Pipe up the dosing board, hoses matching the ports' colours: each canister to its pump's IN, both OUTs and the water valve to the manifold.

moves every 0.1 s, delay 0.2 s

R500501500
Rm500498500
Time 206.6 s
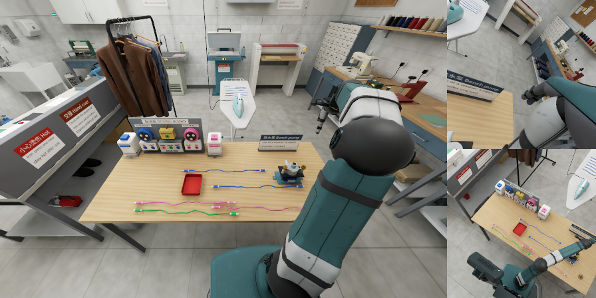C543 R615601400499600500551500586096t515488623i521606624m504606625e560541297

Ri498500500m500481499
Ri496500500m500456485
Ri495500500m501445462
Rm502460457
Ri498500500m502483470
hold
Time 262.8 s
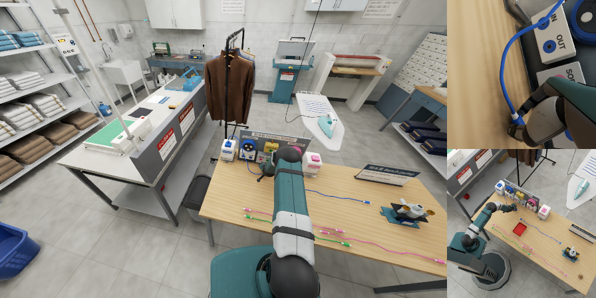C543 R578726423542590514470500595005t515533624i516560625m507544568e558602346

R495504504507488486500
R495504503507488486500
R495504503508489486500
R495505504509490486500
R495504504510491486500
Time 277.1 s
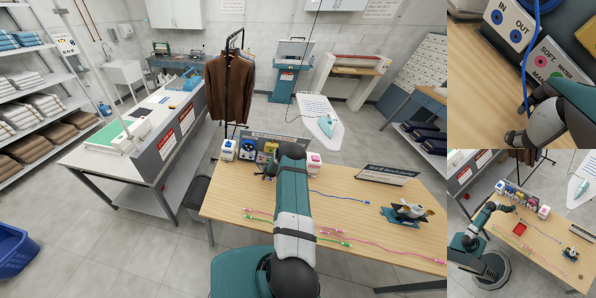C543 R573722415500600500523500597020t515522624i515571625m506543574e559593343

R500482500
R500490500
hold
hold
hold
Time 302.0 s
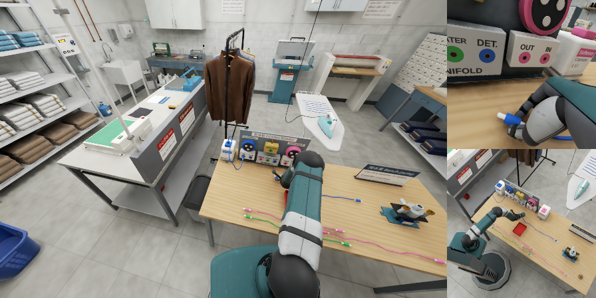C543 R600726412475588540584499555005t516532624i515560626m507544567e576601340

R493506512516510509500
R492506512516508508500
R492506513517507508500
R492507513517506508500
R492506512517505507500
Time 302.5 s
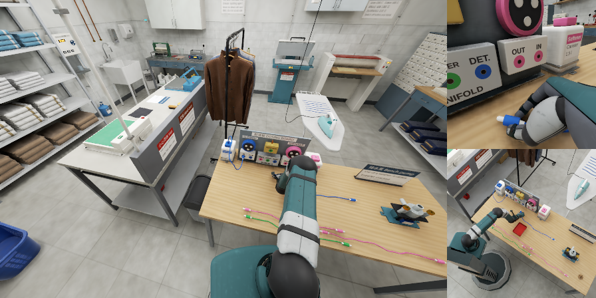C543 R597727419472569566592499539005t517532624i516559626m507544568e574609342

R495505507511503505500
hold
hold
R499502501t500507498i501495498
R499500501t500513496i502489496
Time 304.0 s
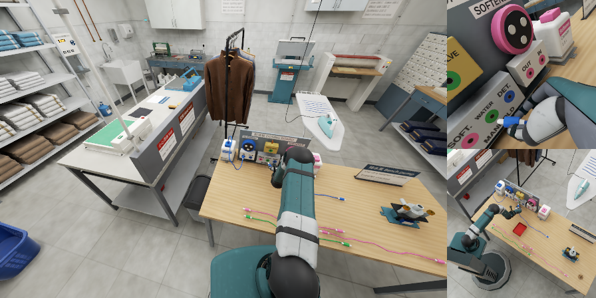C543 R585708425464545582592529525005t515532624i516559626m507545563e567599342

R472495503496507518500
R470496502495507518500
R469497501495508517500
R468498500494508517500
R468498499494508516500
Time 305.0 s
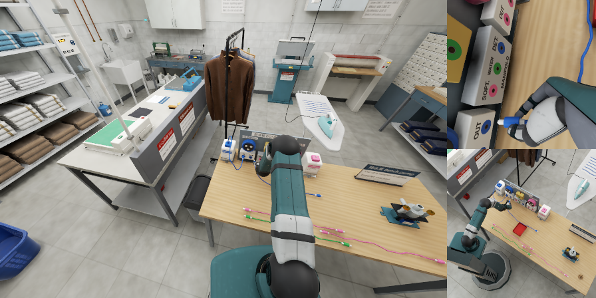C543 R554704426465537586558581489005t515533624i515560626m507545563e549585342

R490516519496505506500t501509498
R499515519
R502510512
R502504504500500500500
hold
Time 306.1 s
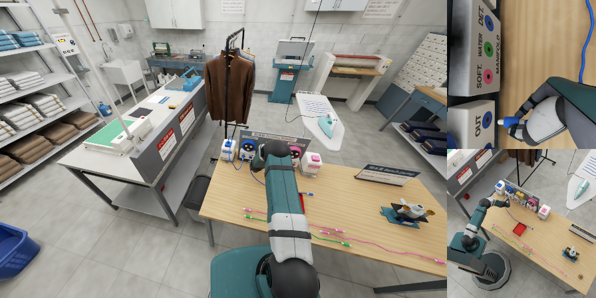C543 R550710434468539587548585479005t515533624i515560626m507545563e546593345

R501501500
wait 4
R501501504499503502500
R501500508499505504500t502513496i502487496
R501500510498506504500t502516494i503484494
R501500508498505503500t502517494i503483494
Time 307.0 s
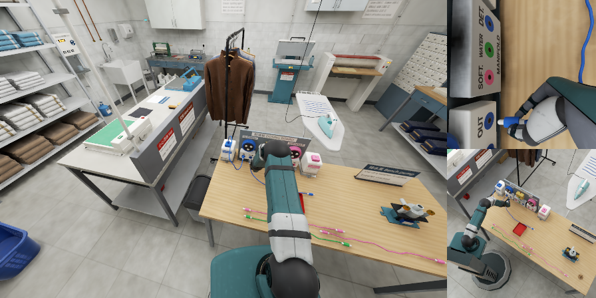C543 R551710436470539587546586478005t515533624i515560626m507545563e546593345

R501500504i503482494
hold
hold
hold
hold
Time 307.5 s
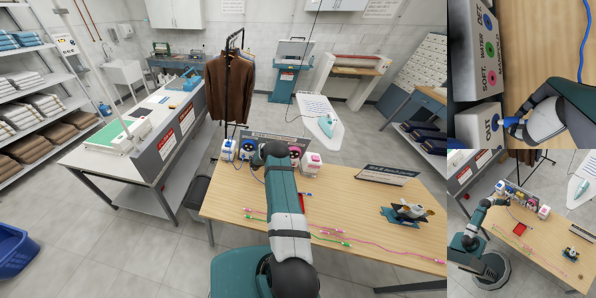C543 R551709438473540588542587474004t516534624i516560626m507545563e546594345

R501501502
R501501503
R501501505
R501500505
R501501503
hold
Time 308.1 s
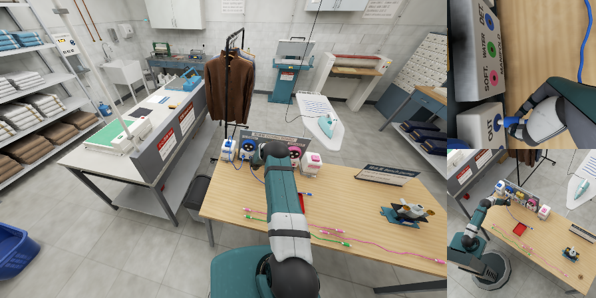C543 R551709440473540588542587474004t516534624i516560626m507545563e546595346

hold
hold
R500500502
R500500504
R501500505t503517494i503481492
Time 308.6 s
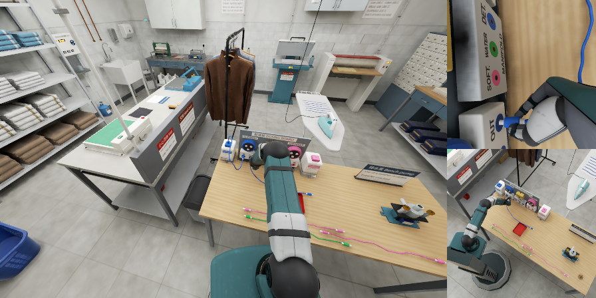C543 R552709440473540588542587474004t515534624i516560626m507545563e546596346

R501500506t503520493i504478491
R501499507t504523491i505475489
R501499508t504526489i505472487
Rt505529488i506469485
Rt506531486i507466483
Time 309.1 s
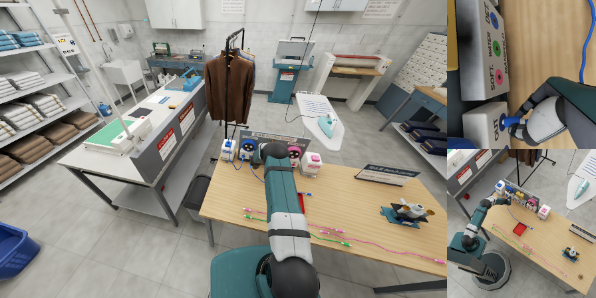C543 R552709442473540588542587473003t515534624i515560626m507545563e546596346

hold
hold
R501499508t506534483i508463479
R501498511t506535482i508462478
R502497513t507535482
R502496515
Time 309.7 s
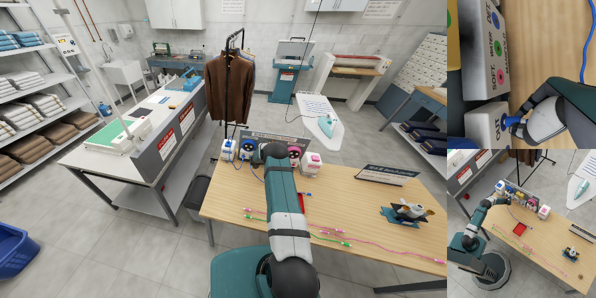C543 R552709443473540587542587473002t514536623i515560626m507545563e546597347

R502496517502501500500t506534482i508461477
R502496516
R502496514
hold
hold
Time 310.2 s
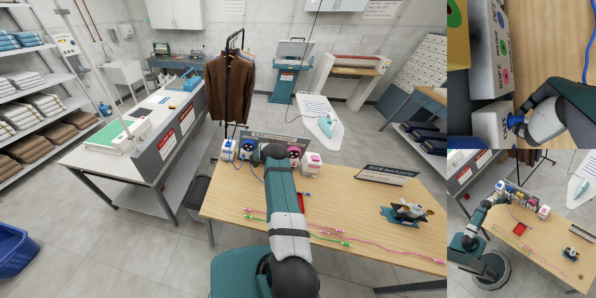C543 R553708446474541588541587472000t510539621i515563626m507545563e547598347

R501500505t509525489i508463482
R501501500t508518493i506469487m500500499
R500501498t506512497i504476492
R500501497t505509498i503480494
Rt505508498i503484495
Rt504507498i502486495m500500501
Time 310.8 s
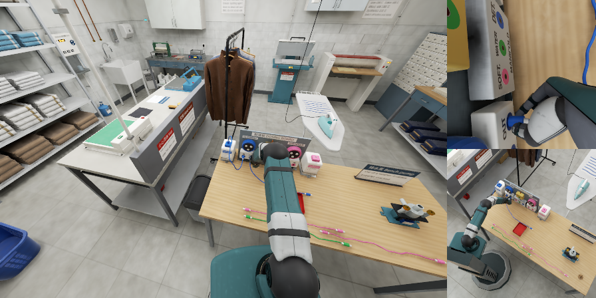C543 R552708444474539588542587474002t511537623i515562627m507545562e546597346

R500500499t504506498i502488496
Rt503505499i502489497
Rt502503499i501492498
Rt501502500i500497500
R501499499t500499500i499501500
R504496494t500497500i500503499
R506491488500501500500t500495500i500504499
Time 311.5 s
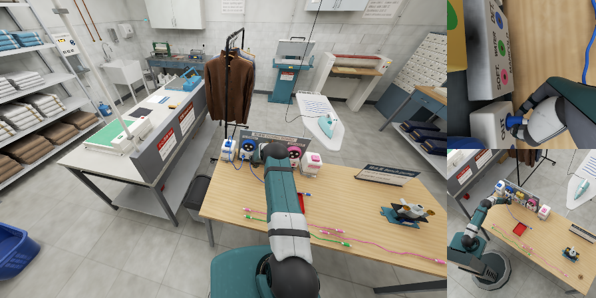C543 R552708444474539588542587474004t512535623i515563627m507545563e546597346

R506483482t502491501i500508499m500500502
R504477478i499505499m500499507
R505475477499497497500t503495501m499499508
R507477478499492493500i500499500m499499507
R511484483500488490500t501498500m500500502
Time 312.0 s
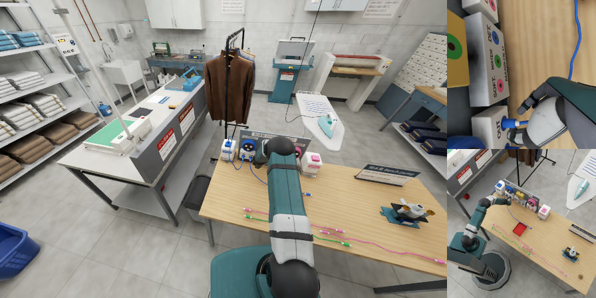C543 R555700436475539589542587474016t513527624i515571625m507544567e548588343

R514491489500486488500m500500502
R516496492499485487500m500500502
R517497493499485487500
R517498493499485487500m500500502
R517499493499485487500
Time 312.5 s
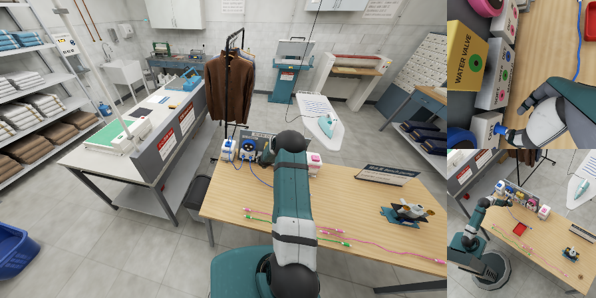C543 R562694428462547580565575486018t515524624i515570626m506543573e552577338

R517500493499485487500
R518500493499485487500
R518501493498486487500
R518502492498486487500
R518502492498485487500
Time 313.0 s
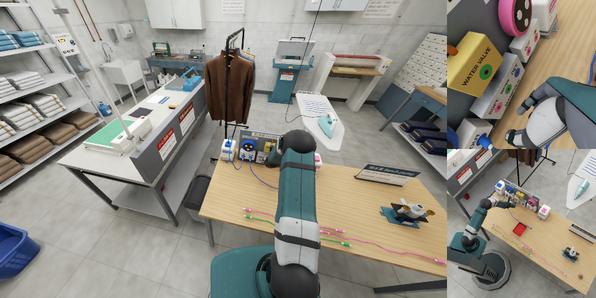C543 R569693424455557569580559503018t515524624i515570626m506543574e556576336

R518502492498486487500
R518502491497486487500
R519503491497486486500
R519503491497485486500
R520503491497486486500
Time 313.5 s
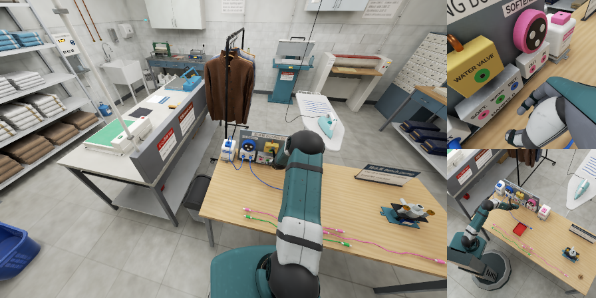C543 R578694420455571554589540523018t515524624i515570626m506543574e561575335

R520503490497486487500
R520503490497486487500
R520503490496486487500
R520503489496486487500
R520504489496486486500
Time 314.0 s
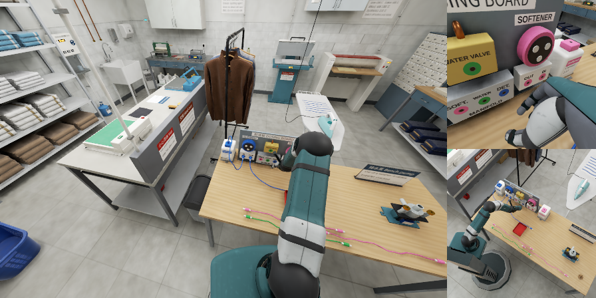C543 R588696414462584539588520544018t515524624i515570626m506543574e566575333

R521504488496486486500
R521504488495487487500
R521504488495487487500
R522504487495486486500
R522504486494486486500
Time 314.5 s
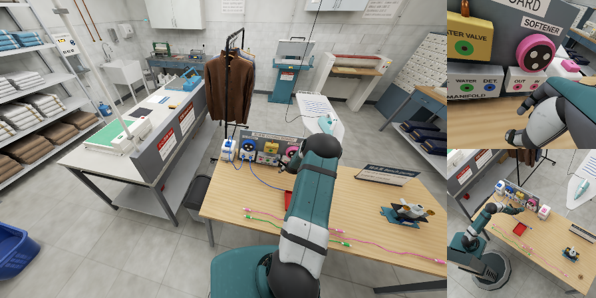C543 R601698407477595522576503565018t515524624i515570626m506543574e572575330

R523504486494487487500
R522504486494487487500
R523505486494487487500
R523505486494487487500
R524505485494487486500
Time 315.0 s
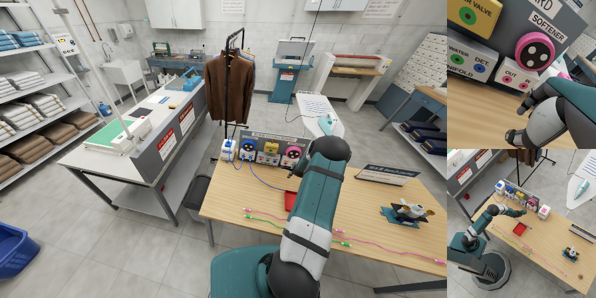C543 R613700399497600509558495582018t515524624i515570626m506543574e577575328

R524505484493487486500
R524505484492487487500
R525506484492487487500
R526508483493488487500
R527510482493488487500
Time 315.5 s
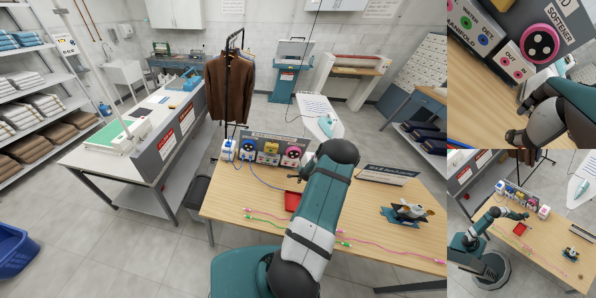C543 R624702392517598499538494592018t515524624i515570626m506543574e581576326

R527516482493490489500
R525523482494493491500
R519526485497498495500
R512524490
R506515495
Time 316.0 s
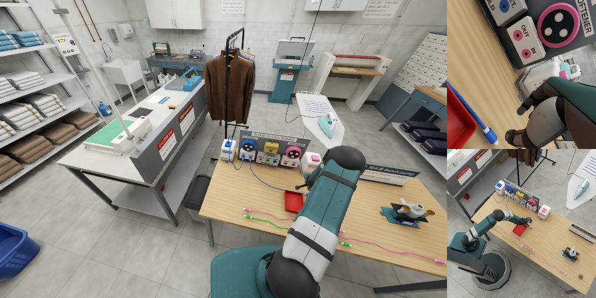C543 R638711382537593492521500598018t515524624i515570626m506543574e589584324

hold
hold
hold
R501509500
R502518500500500500500
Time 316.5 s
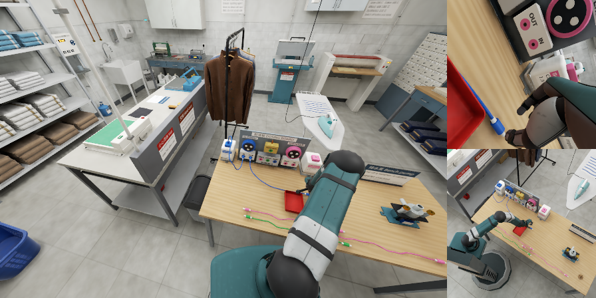C543 R640714381537592492522500598018t515524624i515570626m506543574e591587325

R502522500
R502521500
R501519500
R501517500500501500500
R501510500
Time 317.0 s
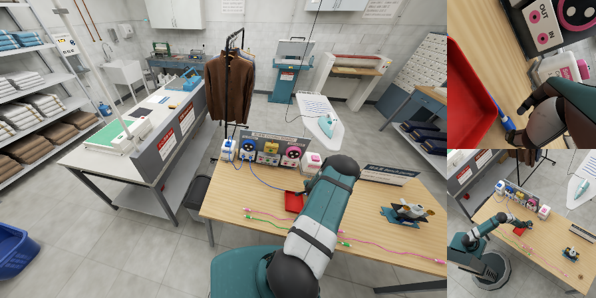C543 R641723381537592491522500598018t515524624i515570626m506543574e593593326

hold
R499502500500500500500
R500502500
Rt500505500i500494500
hold
Ri500493499
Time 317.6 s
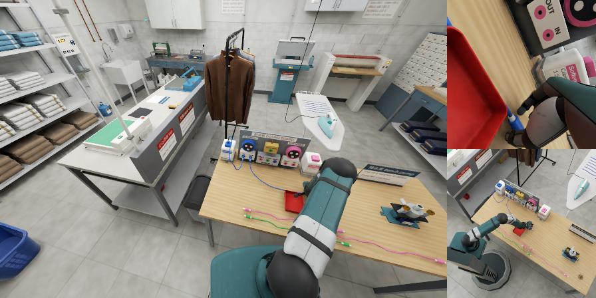C543 R641726381537592491523500597017t515524624i515570626m506543574e594597327

Rt500504500i501492499
Rt500504500
Ri501495500
Rt501504500i501496500
Rt501501500i500499500
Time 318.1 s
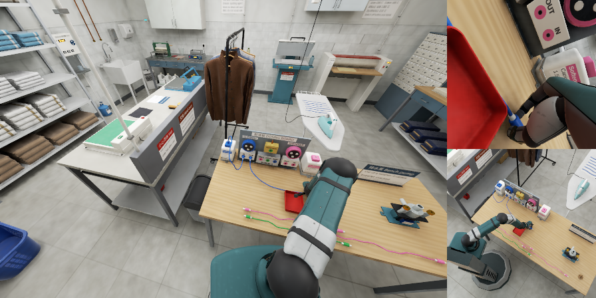C543 R641726381537592491523500597007t514531624i515561625m506543574e594597327

Rt501505498i501495498m500500499
Rt501509497i501491497m500500497
Rt501510497i502490496
Rm500500497
Rm500500497
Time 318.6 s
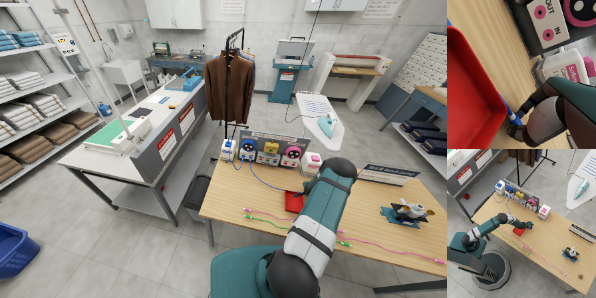C543 R641726381537592492523500597004t515532624i516560625m506543572e594597327

Ri501491497m500500497
Rm500500497
R500501500500499499500
R500502504499495496500t501507498i501493498m500500497
R501503510499491492500t501505499i501495499m500500497
R501504513499489489500t500503499i500497499m500501498
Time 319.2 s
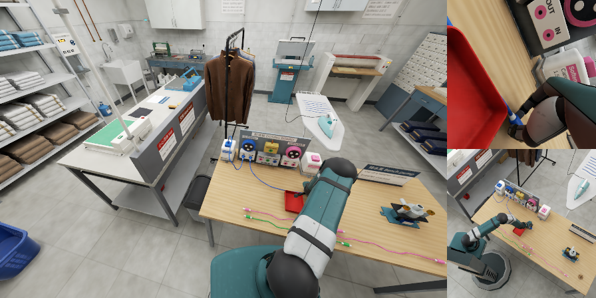C543 R641726381538592491522500597004t515532624i516559625m507544568e594597327

R501504515499488488500m500501500
R501504515499487487500t501505499m500500501
R502504516499488486500i500498500
R501504516500488485500
R501504515501490486500
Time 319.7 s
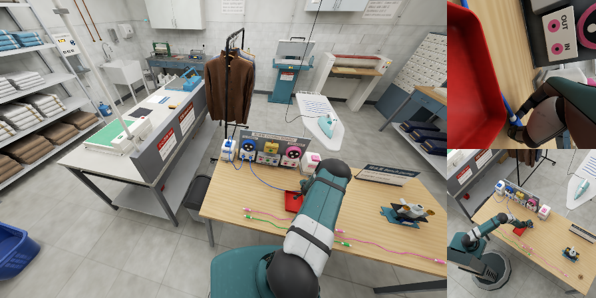C543 R642726387555584498504500600006t514531624i516559624m507544566e592601329

R501503511501493491500
R501502505500497496500t501504499m500500502
R500502501
hold
Rt501505499i501496499
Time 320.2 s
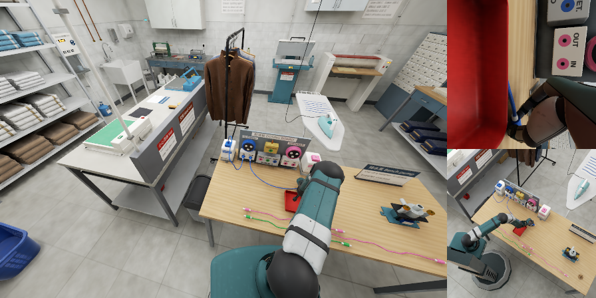C543 R644727394569572507490500599005t515532624i516560625m507544566e591606331

R500501500t501508498i501493498m500500499
R500499500t502511497i502490497m500500497
R498491502t501509498i501492498
R495481504499498500500t501508498i501493498m500500497
R491471506496495498500t501507498m500501498
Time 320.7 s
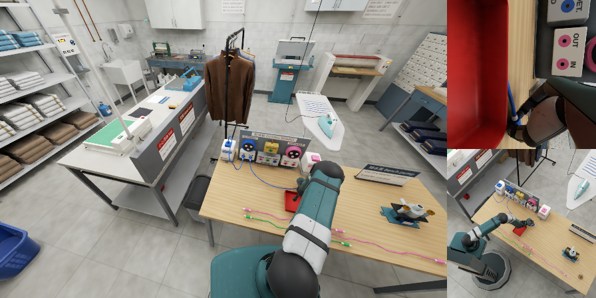C543 R643726393569572507489500599005t515532624i516559625m507544566e591606331

R488468507492491496500
R486471508489488494500
R485477507488487493500m500500499
R483484508488487494500
R481488509489486494500
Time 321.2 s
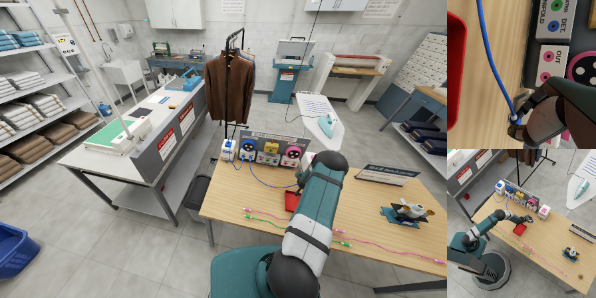C543 R638712397573568509476513596005t515532624i516560625m507545563e587593331

R478492509489486494500
R476495509489485494500
R475496510490485494500
R474497509490485494500
R474497509490484494500
